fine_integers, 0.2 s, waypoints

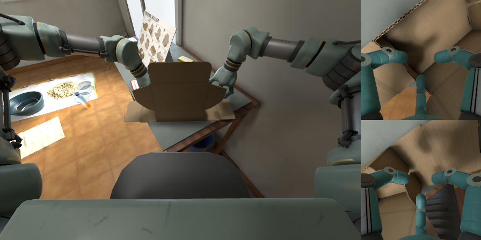R 529 -167 89, -8 20 -98, -86 -52 -4, 41, tips 0 -29 133, 24 14 133, -25 15 132. L 517 87 91, -1 -42 -91, -3 -91 42, 47, tips 0 32 132, 27 -15 132, -28 -16 133. Base. Head 0 54. Camera 99 0 495, 59 0 -81, 0 -100 0
52867,-16678,8928,-26069,14625,2531,4063,0,-2895,13256,2367,1365,13256,-2472,1451,13247,51719,8705,9073,27124,-438,-16,4743,0,3182,13231,2732,-1541,13248,-2780,-1573,13277,0,0,0,-35,9374

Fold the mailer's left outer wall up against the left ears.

53083,-21957,10137,-25755,14586,2735,4185,0,-2861,13254,2475,1438,13288,-2483,1453,13240,51705,8683,8548,27048,-425,-72,5017,0,3187,13231,2809,-1677,13347,-2922,-1813,13444,1,-4,-3,-64,9361
